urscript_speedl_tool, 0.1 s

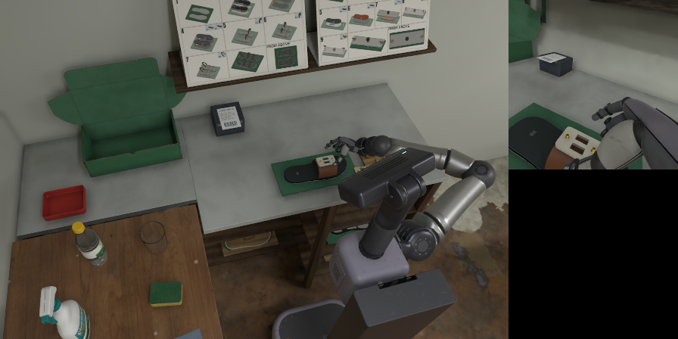R 300 1159 933, -58 80 -14, -24 0 97, 46, tips 13 0 104, 13 79 106, 6 37 58, -8 35 52. Base. Camera 1274, 1 80 60, 100 -2 0

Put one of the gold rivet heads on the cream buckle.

speedl(in_tool([-0.003, -0.002, -0.007, 0.00, 0.00, 0.00]), a=5)
rq_move(103)
set_thumb([0.000, 0.000, 0.000])
set_index([0.000, 0.000, 0.000])
set_middle([0.000, 0.000, 0.000])
set_ring([0.000, 0.000, 0.000])
set_base([0.000, 0.000, 0.00])
